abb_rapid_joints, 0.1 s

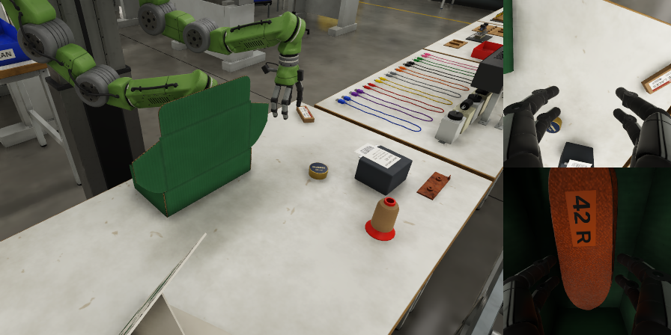R joints -30 14 22 67 120 137 157, 494 1 33, 0 -16 -99, 100 -2 0, 90, tips 18 -53 147, 18 53 147, -18 53 147, -18 -54 147. L joints 20 0 66 42 49 -132 -47, 541 361 130, 6 1 -100, -25 97 0, 84, tips 19 50 147, 18 -50 147, -18 -50 147, -18 51 147. Torso joints 789. Base. Camera 1182 -482 663, -55 58 -60, 71 70 3
T_ROB_R: MoveAbsJ [-30.0,14.4,21.8,66.9,119.7,137.2,156.9], vmax, fine, tool0;
T_ROB_R: g_MoveTo 90.1;
T_ROB_R: Set_thumb [18.3,-53.3,146.6];
T_ROB_R: Set_index [18.4,52.8,146.8];
T_ROB_R: Set_middle [-18.4,52.7,146.7];
T_ROB_R: Set_ring [-18.4,-53.8,146.9];
T_ROB_L: MoveAbsJ [19.7,0.3,65.8,42.2,48.7,-131.7,-46.8], vmax, fine, tool0;
T_ROB_L: g_MoveTo 83.7;
T_ROB_L: Set_thumb [18.9,49.8,146.8];
T_ROB_L: Set_index [18.4,-50.0,146.7];
T_ROB_L: Set_middle [-18.4,-50.3,146.6];
T_ROB_L: Set_ring [-18.4,50.7,146.7];
Set_torso [788.9];
Set_base [0.0,0.0,0.0];

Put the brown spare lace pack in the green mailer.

T_ROB_R: MoveAbsJ [-30.1,13.0,26.6,66.9,114.7,143.7,151.7], vmax, fine, tool0;
T_ROB_R: g_MoveTo 90.7;
T_ROB_R: Set_thumb [18.3,-53.3,146.8];
T_ROB_R: Set_index [18.4,52.5,146.7];
T_ROB_R: Set_middle [-18.4,53.1,146.6];
T_ROB_R: Set_ring [-18.4,-53.3,147.0];
T_ROB_L: MoveAbsJ [19.7,0.2,65.8,42.2,48.7,-131.7,-46.8], vmax, fine, tool0;
T_ROB_L: g_MoveTo 84.1;
T_ROB_L: Set_thumb [18.9,50.6,146.8];
T_ROB_L: Set_index [18.4,-49.5,146.7];
T_ROB_L: Set_middle [-18.4,-50.8,146.6];
T_ROB_L: Set_ring [-18.4,51.2,146.7];
